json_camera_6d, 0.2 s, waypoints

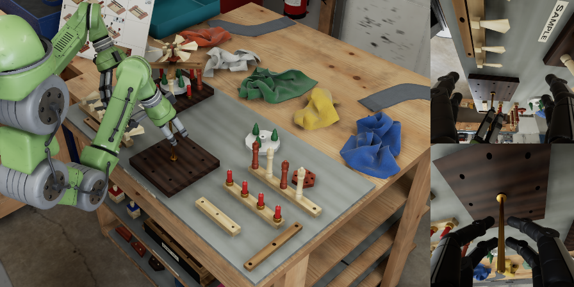R -110 -25 1435, 36 59 72, -47 -55 69, 18, tips 19 -18 146, 18 15 146, -18 12 145, -18 -12 145. L -269 -151 1557, 39 87 29, 67 -49 56, 126, tips 18 74 147, 18 -74 147, -18 -74 147, -18 74 147. Base. Camera 1885, -2 -77 -64
{"right": {"position": [-0.110, -0.025, 1.435], "rotation": [-0.808, 0.584, -0.076, -0.465, -0.553, 0.691], "gripper": 0.018, "thumb": [0.019, -0.018, 0.146], "index": [0.018, 0.015, 0.146], "middle": [-0.018, 0.012, 0.145], "ring": [-0.018, -0.012, 0.145]}, "left": {"position": [-0.269, -0.151, 1.557], "rotation": [-0.629, 0.022, 0.777, 0.670, -0.490, 0.557], "gripper": 0.126, "thumb": [0.018, 0.074, 0.147], "index": [0.018, -0.074, 0.147], "middle": [-0.018, -0.074, 0.147], "ring": [-0.018, 0.074, 0.147]}, "base": [0.000, 0.000, 0.000]}

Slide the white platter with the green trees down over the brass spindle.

{"right": {"position": [-0.110, -0.041, 1.424], "rotation": [-0.807, 0.587, -0.073, -0.465, -0.553, 0.691], "gripper": 0.051, "thumb": [0.018, -0.037, 0.147], "index": [0.018, 0.035, 0.147], "middle": [-0.018, 0.034, 0.146], "ring": [-0.018, -0.034, 0.146]}, "left": {"position": [-0.269, -0.151, 1.557], "rotation": [-0.630, 0.022, 0.777, 0.670, -0.490, 0.557], "gripper": 0.126, "thumb": [0.018, 0.074, 0.147], "index": [0.018, -0.074, 0.147], "middle": [-0.018, -0.074, 0.147], "ring": [-0.018, 0.074, 0.147]}, "base": [0.000, 0.000, 0.000]}
